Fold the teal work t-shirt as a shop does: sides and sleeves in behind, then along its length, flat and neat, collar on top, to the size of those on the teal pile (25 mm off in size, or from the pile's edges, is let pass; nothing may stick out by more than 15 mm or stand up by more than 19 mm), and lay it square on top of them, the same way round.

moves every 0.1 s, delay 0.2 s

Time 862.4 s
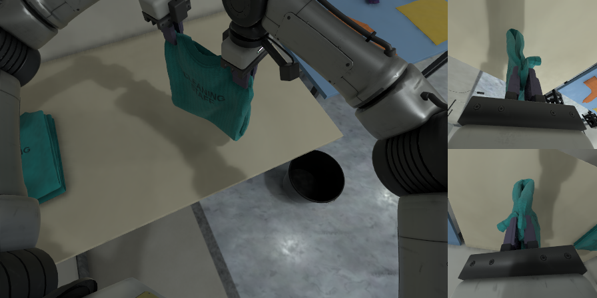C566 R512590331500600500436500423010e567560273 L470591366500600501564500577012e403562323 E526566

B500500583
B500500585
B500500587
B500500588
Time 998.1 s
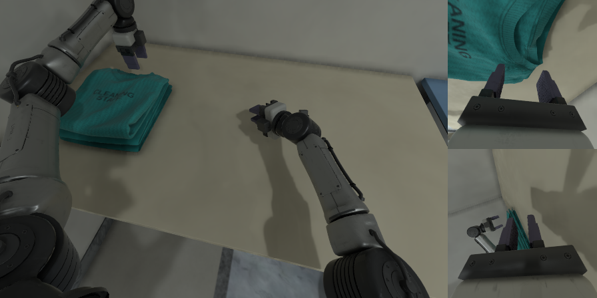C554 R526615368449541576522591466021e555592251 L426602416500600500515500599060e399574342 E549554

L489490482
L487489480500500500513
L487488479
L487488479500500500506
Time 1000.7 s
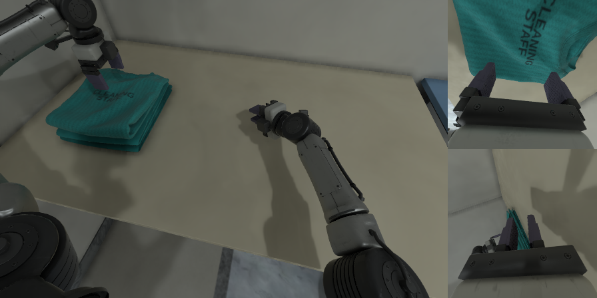C554 R526615368449541576522591466021e555592251 L417593380500600501515500599091e368561317 E549554

L505502466
L504502471
L503501478
L502500485
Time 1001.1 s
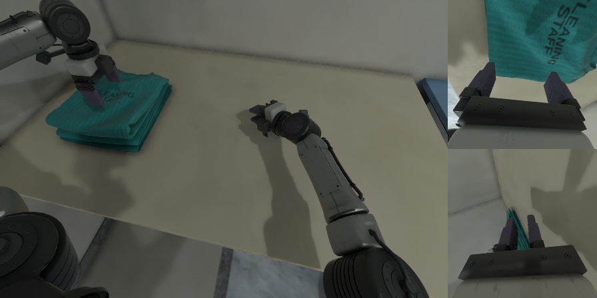C554 R526616368449541576522591466021e555592251 L419594365499600500515500599091e362558308 E549554

L502500492
hold
hold
hold
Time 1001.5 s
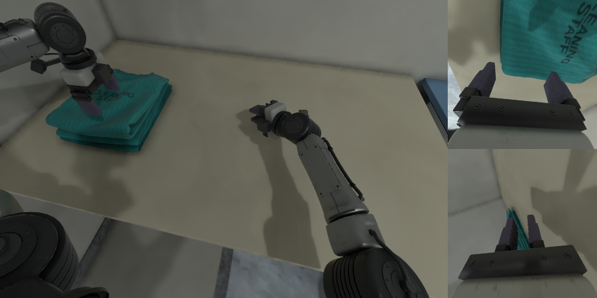C554 R526616368449541576522591466021e555592251 L420594358500600500515500599091e360557304 E549554

L502501500500500500496
L504502499500500500487
L508503498
L510504497500500500478
L511506496
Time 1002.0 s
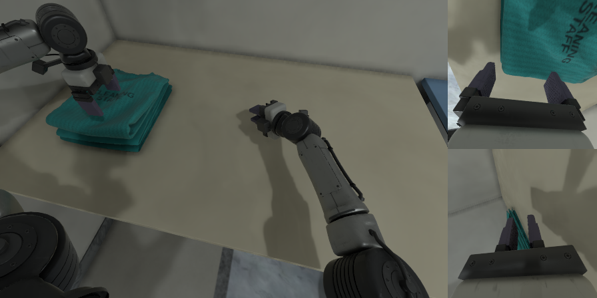C554 R526615368449541576522591466021e555592251 L421595358500600500515500599088e360557304 E549554

L512507496500500500484e503504506
L511508496e503505506
L510509495500500500485
L509510496
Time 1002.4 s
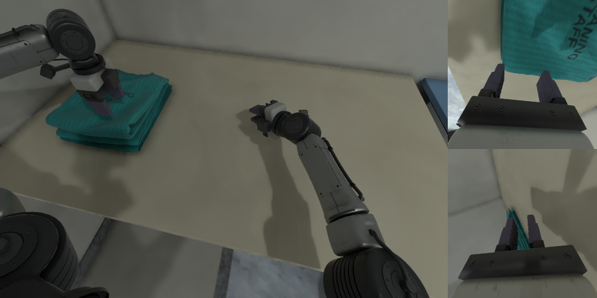C554 R526615368449541576522591466021e555592251 L425597356500600500515500599057e361557307 E549554

L508510496500500499485
L506510496
L504510496500500500483
L503511497
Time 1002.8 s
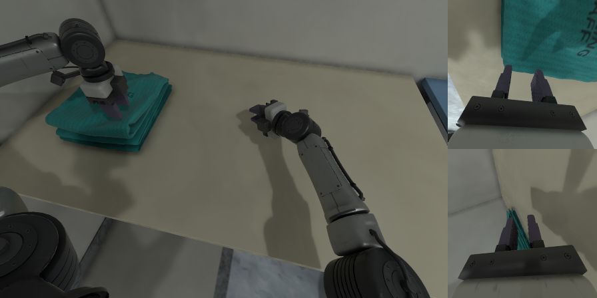C554 R526615368449541576522591466021e555592251 L429600355500600500515500599033e362558308 E549554

L502510497500500500488
L501508498
L500505499
L500503500
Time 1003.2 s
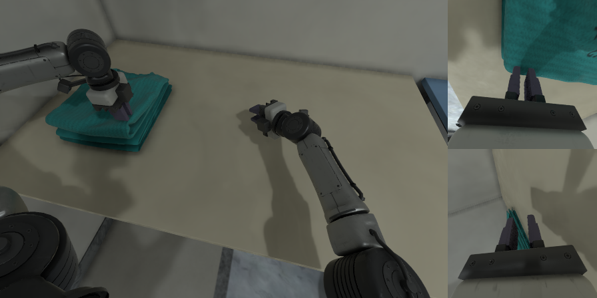C554 R526615368449541576522591466021e555592251 L431605353500600500515500599009e362558309 E549554

hold
hold
hold
L501506499
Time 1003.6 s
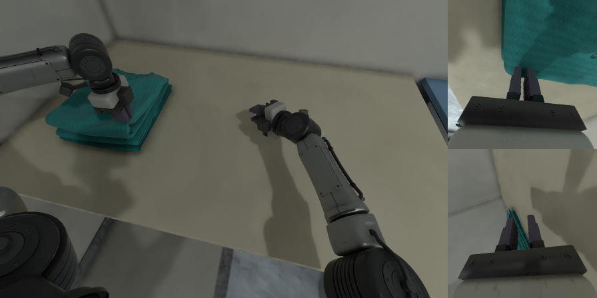C554 R526615368449541576522591466021e555592251 L431606353500600500515500599009e362558308 E549554

L501513498
L501517498
L500517499
L500517500
L500516500
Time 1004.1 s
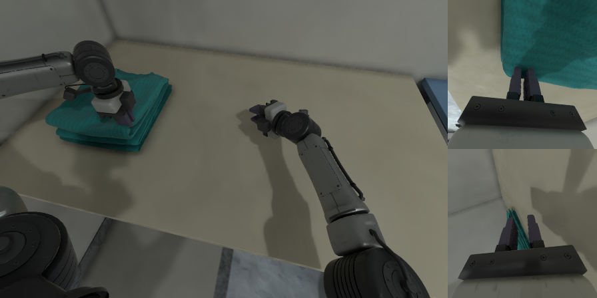C554 R526615368449541576522591466021e555592251 L431611352500600500515500599009e362558309 E549554

L500510500
hold
hold
hold
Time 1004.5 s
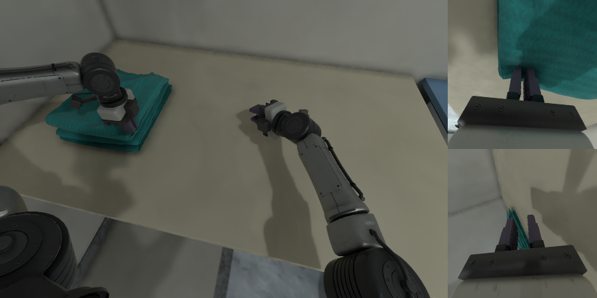C554 R526615368449541576522591466021e555592251 L431617352500600500515500599009e363558309 E549554

L500502500
L500504500
L500506500
L500506499
L500506499
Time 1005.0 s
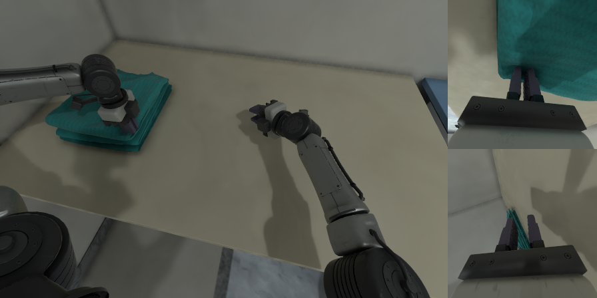C554 R526615368449541576522591466021e555592251 L431617352500600500515500599009e363558309 E549554

hold
hold
L499494499
L499484498
L499481497
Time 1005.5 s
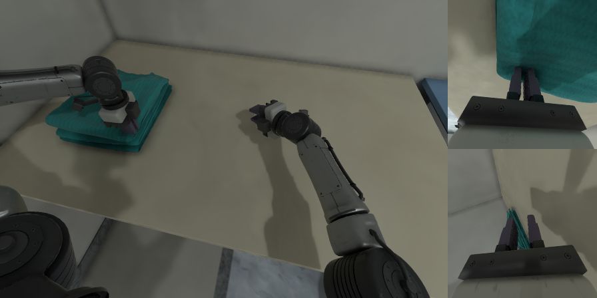C554 R526615368449540576522591466021e555592251 L431618352500600500515500599009e363558309 E549554

L500482494
L499487488
L498492484
L498504485
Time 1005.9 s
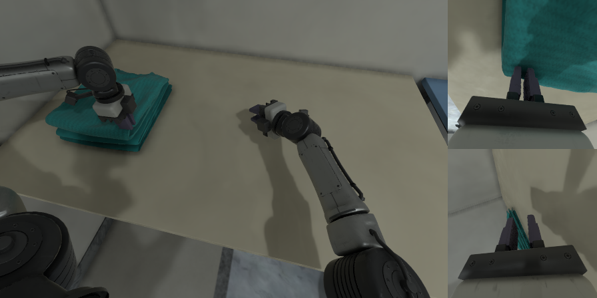C554 R526615368449541576522591466021e556592251 L431611351500600500515500599009e362557308 E549554

L499515490
L500521495
L500521499
L500514500
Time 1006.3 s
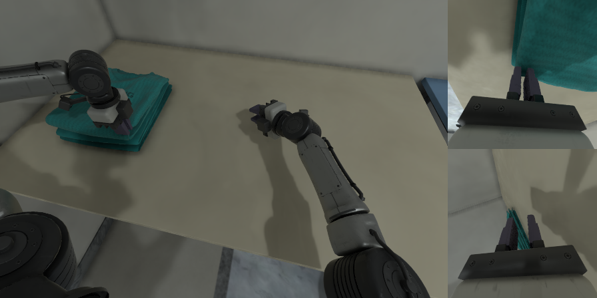C554 R526615368449541576522591466021e556592251 L430612346500600500515500599009e360555305 E549554

hold
hold
hold
L500503499
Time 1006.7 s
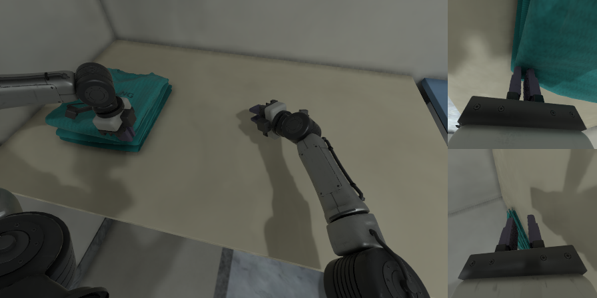C554 R526615368449541576522591466021e556592251 L430618345500600500515500599009e361555305 E549554

L500505499
L500506499
L499506499
L499506499
L499507499
hold
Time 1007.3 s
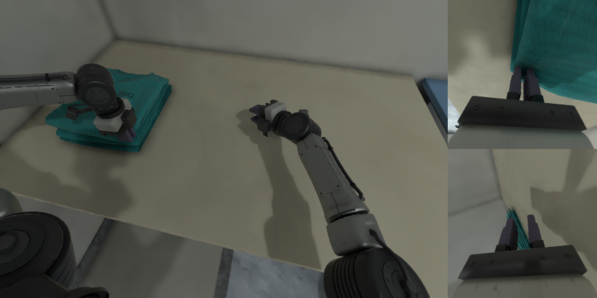C554 R526615368449540576522591466021e555592251 L430618345500600501515499599009e361555305 E549554

hold
L499496498
L498486498
L496482500
L494482501
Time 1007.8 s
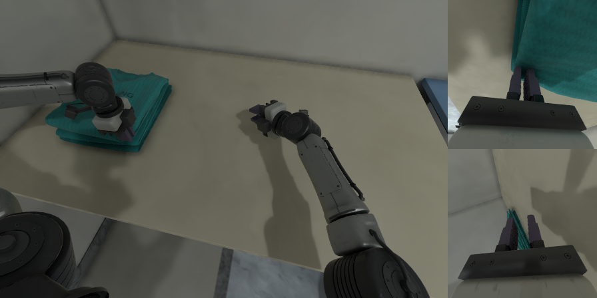C554 R526615368449541576522591466021e555592251 L430617345500600500515500599009e361555305 E549554

L487486502499500500500
L481492503
L482503502
L488514501
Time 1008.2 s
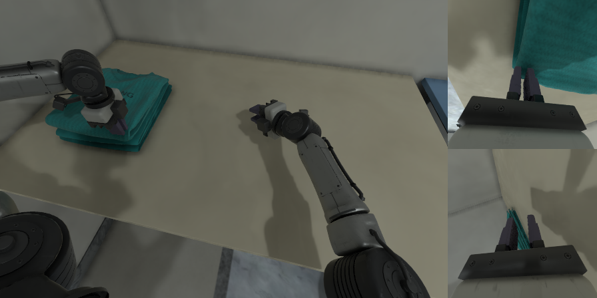C554 R526615368449541576522591466021e555592251 L426610346500600500515500599009e359554302 E549554

L495522501
L499522501
L500514500
hold
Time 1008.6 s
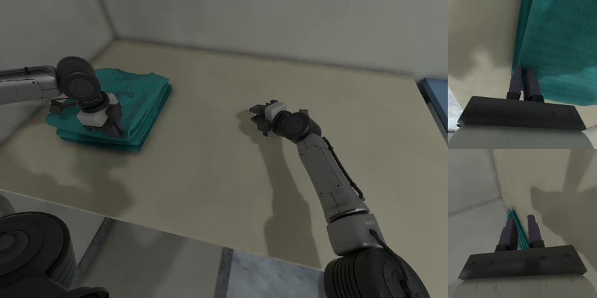C554 R526615368449541576522591466021e556592251 L422616346500600499515501599009e358552299 E549554

hold
hold
L500503499
L500505499
L500506499
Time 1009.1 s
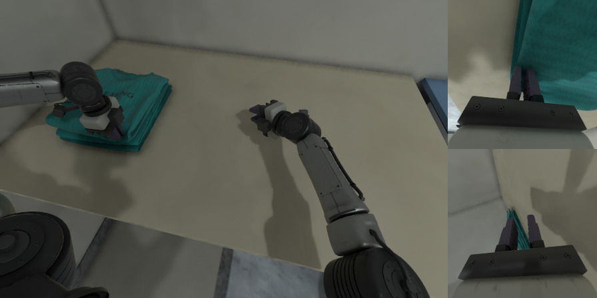C554 R526615368449541576522591466021e555592251 L422618346500600500515500599009e358552299 E549554

L500506499
L500507499499500501500
hold
L500507498
hold
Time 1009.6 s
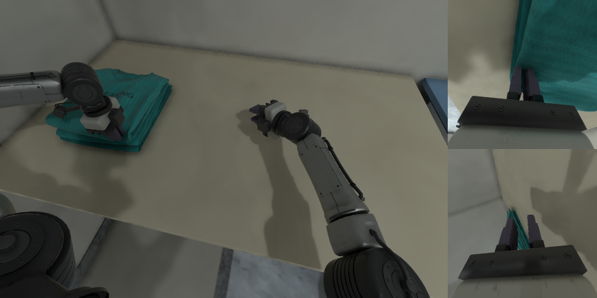C554 R526615368449540576522591466021e556592251 L422618346500600500515500599008e358552299 E549554

hold
L500503499
L500498499
L500491500
L499484501500500500500
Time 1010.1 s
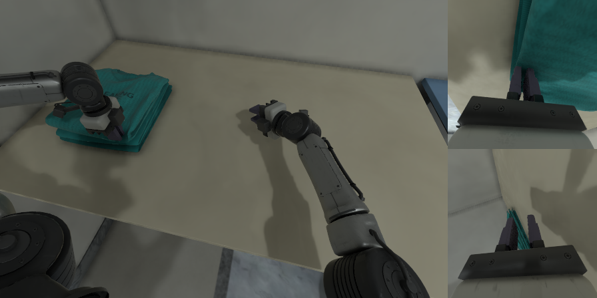C554 R526615368449540576522591466021e556592251 L422618346500600499515501599009e358552299 E549554

L497480503
L494480505
L490482507
L487486508
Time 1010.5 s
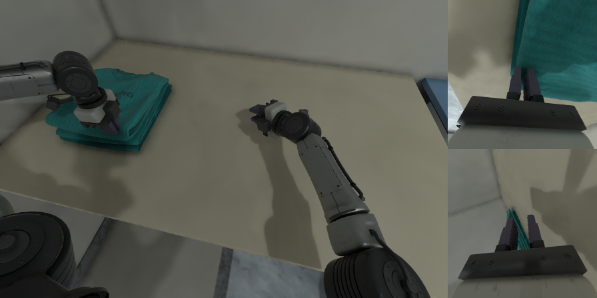C554 R526615368449541576522591466021e556592251 L421611347500600499515501599009e358551298 E549554

L488490508
L490494506
L494497503
hold
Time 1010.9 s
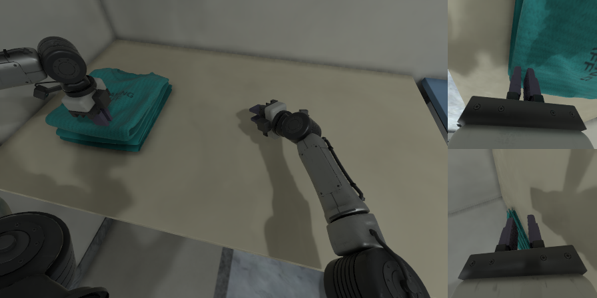C554 R526615368449541576522591466021e556592251 L416606350500600499515501599009e357550296 E549554

hold
hold
R499500497500498500500 L496498502
R499500494500496500496 L491495504
R498501490500493500500 L485492506500500499500
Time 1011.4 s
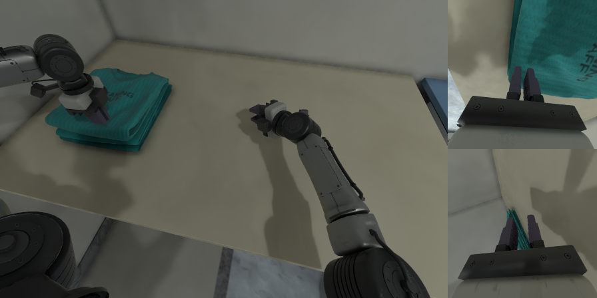C554 R526615368449541576522591466021e555592251 L415606351500600499515501599009e356550295 E549554

R497501487501490501492 L480489508e495501490
R497501484501488501500 L474488509
R496501482501486500489 L471489509501500500513
R495501482500485500500 L471492508
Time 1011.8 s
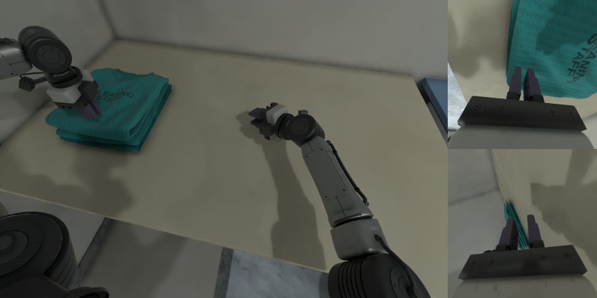C554 R525616363441540570525592470016e558594250 L408602354501600499515501599009e355550292 E549554

R496501482500485501500 L471494506500500500536
R496501482500486501500 L470496505
R497501482501486501500 L471497503500500501540
R497501484501487501500 L474498502500500501534
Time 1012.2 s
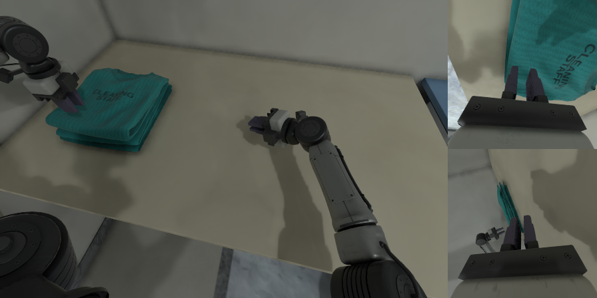C554 R523616356427539557531592476010e559597248 L396599357501600500515500599023e354549287 E549554

R497501486500488501497 L478499501500500500533
R496500490500491500500 L483500500
R498500493500494500500 L488500499
R499501496500497500500 L494500500
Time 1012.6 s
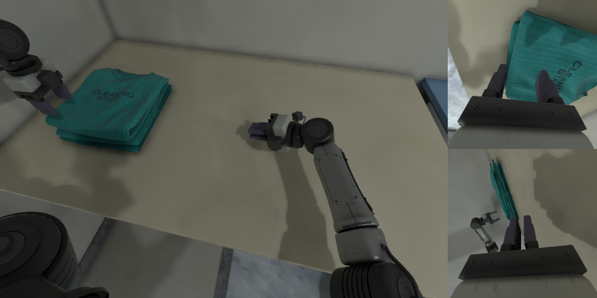C554 R522616349418538543533593483010e559598248 L386598357501600500515500599059e352548284 E549554

L498500500
hold
hold
hold
hold
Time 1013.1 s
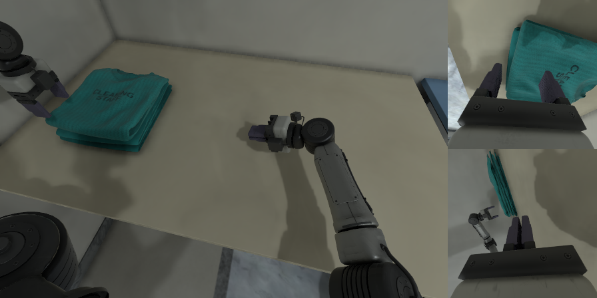C554 R521616348416538540534593484004e559598248 L383598357501600500515500599070e352548282 E549554

L499501500500500500495
L497503500500500500484
L495505500
L494506500501500501470
L493508500
L493509499500500500462
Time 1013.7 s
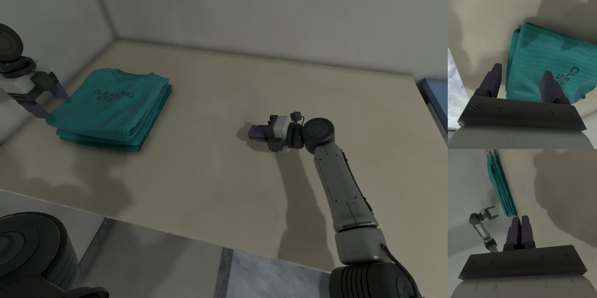C554 R521616348416538540534593484004e559598248 L382599357501600500515500599070e352549282 E549554

L493510499
L494510500500500500469
L495510500
L496509500500500501482e499504500
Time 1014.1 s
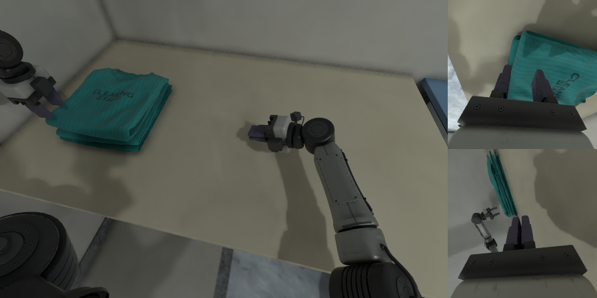C554 R521616348416538540534593484004e559598248 L380603357500600500515500599036e351549281 E549554

L497507500e499504500
L498505500500500500500e499504500
hold
hold
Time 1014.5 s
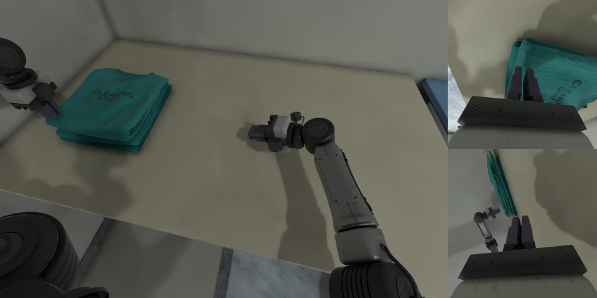C554 R521616348416538540534593484004e559598248 L378606357499600500515500599007e351551280 E549554

hold
L500506499
L500512499
L500516499
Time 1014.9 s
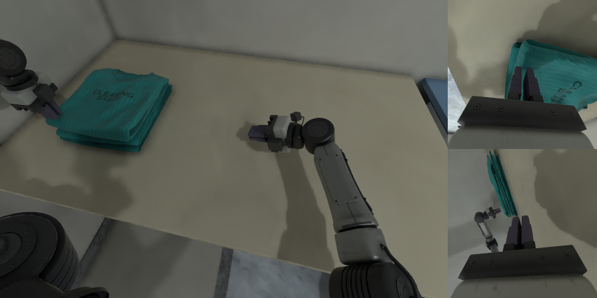C554 R521616348416538540534593484004e559598248 L377607357500600500515500599007e351551280 E549554

L500517500
L500517500
L500516500
L500510500
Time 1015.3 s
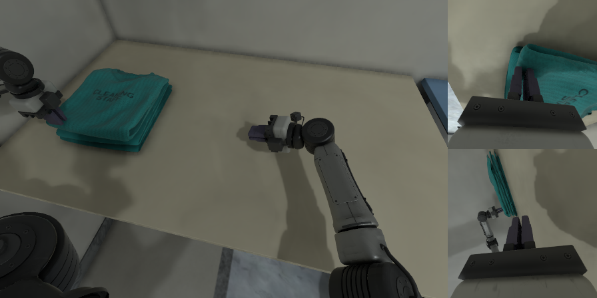C554 R521616348416538540534593484004e559598248 L377614357500600500515500599007e351553281 E549554

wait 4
L501502500
hold
hold
hold
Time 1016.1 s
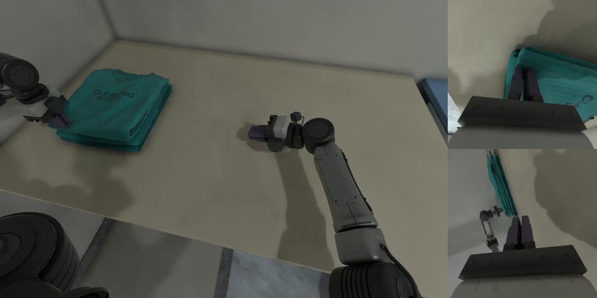C554 R521616348416538540534593484004e559598248 L377617357500600500515500599007e351553282 E549554

L501502499
L502502498
L502502497
L502501497
L502501497
